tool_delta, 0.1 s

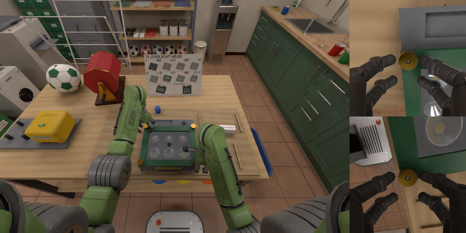R 121 663 242, 0 100 0, 15 0 99, 35, tips 19 -25 146, 18 26 147, -18 24 147, -18 -24 147. L -165 663 437, 0 100 0, 100 0 -7, 35, tips 18 25 147, 18 -25 147, -18 -24 147, -18 24 146. Base. Head 0 52. Camera 784, 0 79 62, 100 0 0

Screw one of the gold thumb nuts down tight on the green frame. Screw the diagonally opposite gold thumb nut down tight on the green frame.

R502509500500500441499t500500500i500500500m500500500r500500500 L502509499500500441501t500500500i500500500m500499500r500501500 B500500500
